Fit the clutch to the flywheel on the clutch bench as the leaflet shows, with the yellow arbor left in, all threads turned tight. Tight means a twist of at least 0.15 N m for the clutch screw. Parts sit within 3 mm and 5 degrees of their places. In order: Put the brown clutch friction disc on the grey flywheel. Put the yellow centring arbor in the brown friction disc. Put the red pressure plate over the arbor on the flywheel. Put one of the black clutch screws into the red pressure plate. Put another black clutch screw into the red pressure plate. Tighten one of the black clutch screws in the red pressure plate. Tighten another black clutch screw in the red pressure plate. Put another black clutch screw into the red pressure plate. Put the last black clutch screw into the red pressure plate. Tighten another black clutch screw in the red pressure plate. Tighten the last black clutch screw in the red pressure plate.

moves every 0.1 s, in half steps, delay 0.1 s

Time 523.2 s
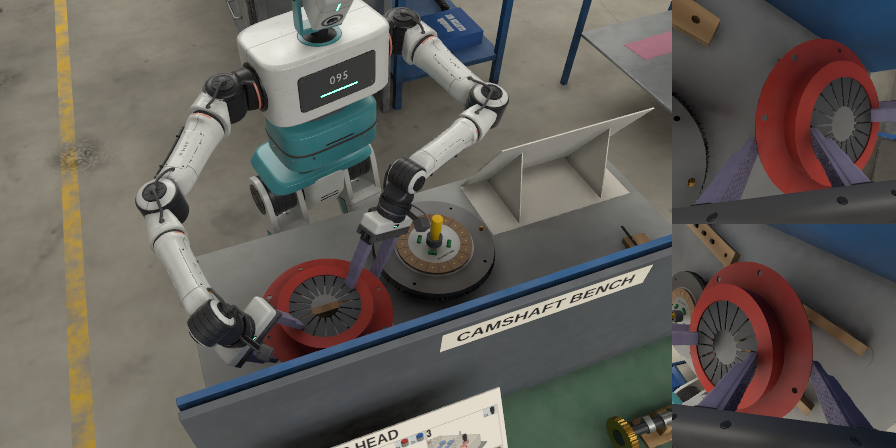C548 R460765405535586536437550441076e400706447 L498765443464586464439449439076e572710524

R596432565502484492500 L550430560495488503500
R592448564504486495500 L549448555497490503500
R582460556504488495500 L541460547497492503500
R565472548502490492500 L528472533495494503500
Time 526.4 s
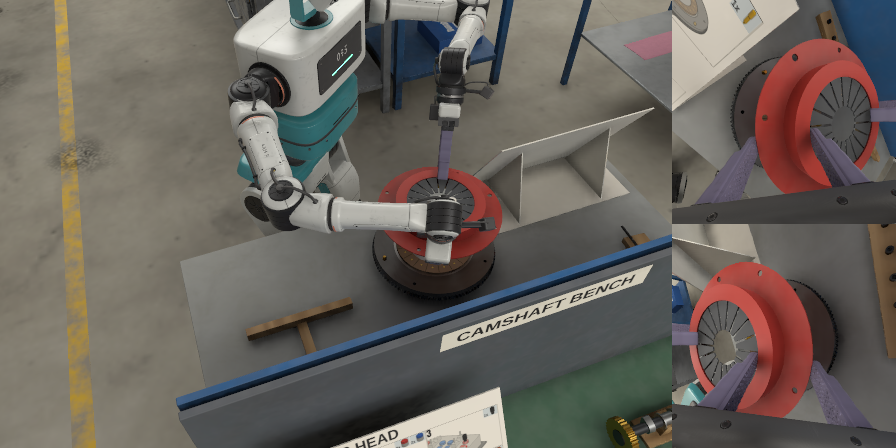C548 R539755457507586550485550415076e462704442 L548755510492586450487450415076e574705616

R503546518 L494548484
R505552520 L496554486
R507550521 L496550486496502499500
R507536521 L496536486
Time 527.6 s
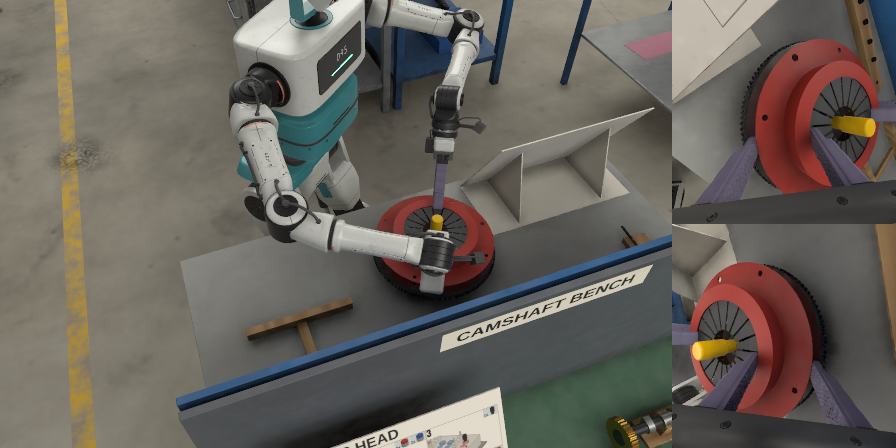C548 R539780457507586550485551415076e461714444 L547781510492586450487449415076e572719617

R507498519503498497500 L496498486496500499500
R506498516 L495498488498500499500
R507504512499496498500 L496504491500500500500e501494488
R506510510496496499510 L498508493502500501510e501494488
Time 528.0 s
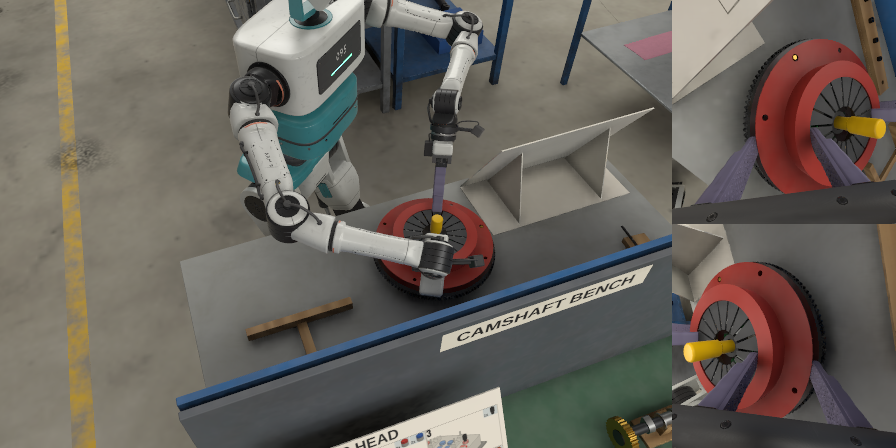C548 R538783457508586550485550415076e462715444 L547783511493587451487450414077e571720616

R504510507498498499500 L497510495502502501500
R504508507500498500509 L497510497502502501509
R501510502500498500500 L499512504502500501500
R501510502500500500505 L499510504502500501505
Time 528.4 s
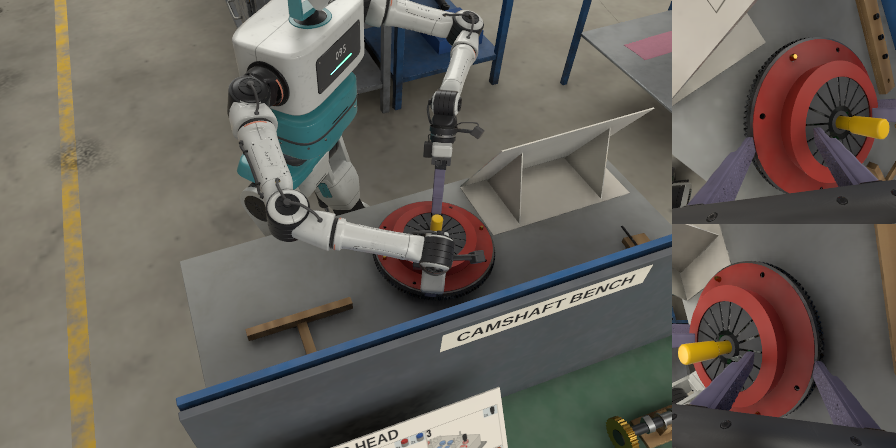C548 R539783457507589546486546412086e462715444 L547783510494589454486454413086e572718614

hold
R501508502
hold
hold
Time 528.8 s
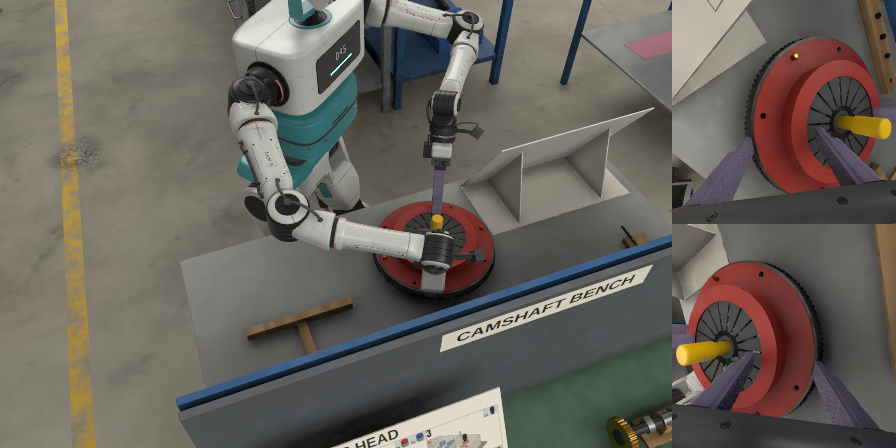C548 R539784457507589545486545412085e462714444 L547783511494589455486454412090e572718613

hold
hold
hold
R501492498 L499496504
R502472494501498498497 L501482504
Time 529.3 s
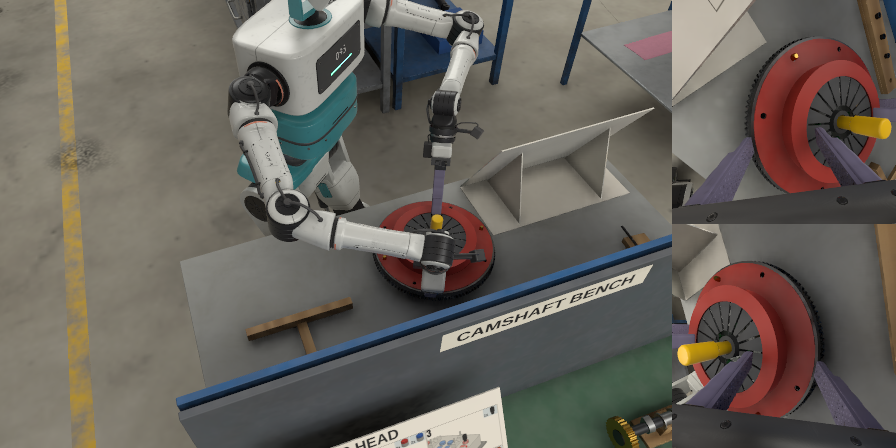C548 R539783457507589545486545412091e462714444 L547784511494589455486454412091e572718614

R509454484496488493500 L501458502
R514450473490474485488 L500450506
R522466465478450475500 L501458504
R525486461468428466489 L499472502
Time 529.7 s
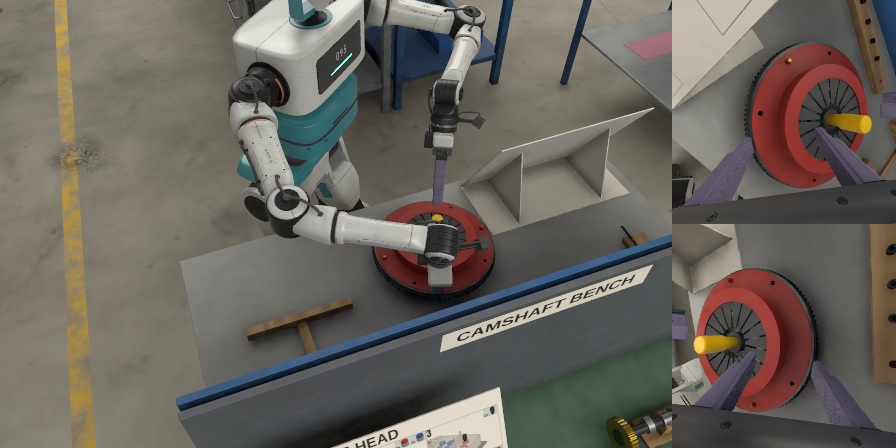C548 R541774452508591541503541409079e463711444 L547775512494589455486454412091e573715615

R528498458464418465500 L500484500
R530502452461416468491
R533504451460414474500
R533504451460412480492
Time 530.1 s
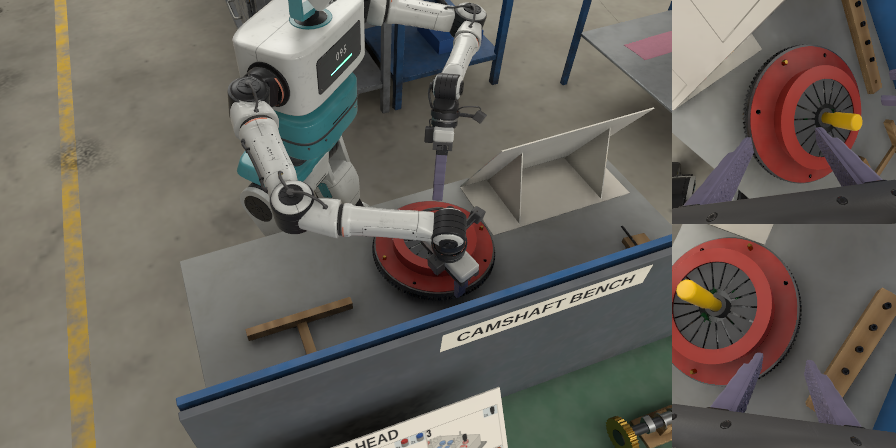C548 R547774443512597520564507424061e465708444 L547772512493589455486454412091e573713615

R533502451458412486500
R533502451457412490491
R532504453457412496500
R530504452456414500491
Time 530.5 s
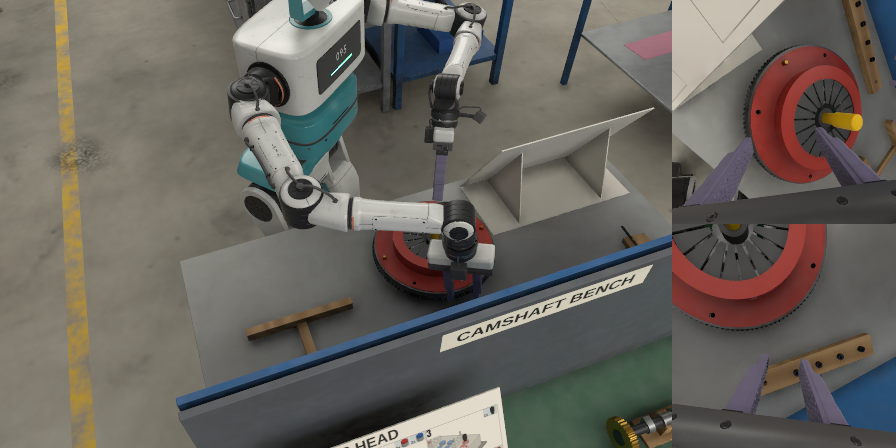C548 R555775432516599498597484483044e470707446 L547772512493589455486454412091e573713615

R529508456455414506500
R526514460456418510497
R522528467466438509500
R518544474479464507500
